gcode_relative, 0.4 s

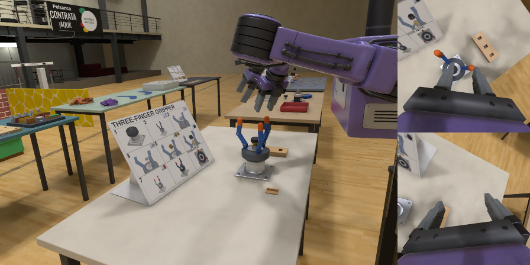R 485 -358 1044, 49 -12 -86, 34 -88 32, 94. L 362 -109 1036, 31 -36 -88, -80 -60 -3, 44. Base. Camera 273 900 1242, 31 -91 -28, -95 -31 -5

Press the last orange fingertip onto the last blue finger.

T1 G91 G1 X0.0 Y0.0 Z0.0 A0.0 B0.0 C0.0 S94.0
T2 G91 G1 X32.9 Y85.0 Z1.2 A5.2 B-2.7 C1.5 S57.8
